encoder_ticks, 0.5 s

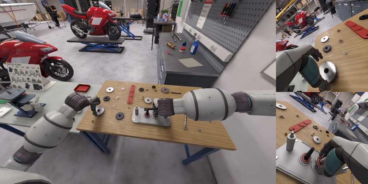R joints 98 42 -112 126 30 -75 99, 569 -74 69, 0 0 -100, 100 0 0, 39, tips 20 25 153, 33 84 154, 9 84 155. L joints 11 45 -2 124 23 -79 41, 560 401 51, 1 0 -100, -96 -29 -1, 98, tips 21 1 153, 34 -117 154, 9 -117 154. Torso joints 530. Base. Camera 158 10 669, 71 9 -70, 12 -99 0
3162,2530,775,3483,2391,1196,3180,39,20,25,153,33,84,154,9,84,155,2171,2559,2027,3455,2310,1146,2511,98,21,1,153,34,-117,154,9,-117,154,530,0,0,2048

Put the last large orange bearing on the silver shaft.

3129,2525,768,3462,2357,1209,3187,25,21,33,152,33,82,154,9,80,154,2169,2558,2026,3454,2309,1148,2510,98,22,2,153,34,-117,154,10,-118,154,531,0,0,2048
